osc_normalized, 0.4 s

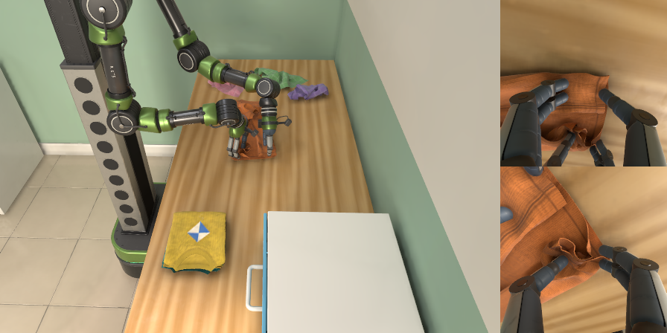R 414 -124 802, 1 0 -100, -41 -91 0, 45, tips 0 -32 145, 12 30 146, -12 30 146. L 529 -102 801, 0 0 -100, 8 -100 0, 45, tips 0 31 146, 12 -30 147, -12 -30 147. Base. Camera 512 -1270 1765, -4 74 -67, 100 4 -1

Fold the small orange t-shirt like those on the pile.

[-0.002, 0.000, -0.005, 0.000, 0.000, 0.000, 0.55, 0.000, 0.082, -0.021, 0.000, -0.060, -0.012, 0.000, -0.058, -0.012, -0.001, -0.010, 0.000, 0.000, 0.000, 0.000, 0.52, 0.000, -0.064, -0.019, 0.000, 0.050, -0.012, 0.000, 0.048, -0.012, 0.000, 0.000, 0.000]
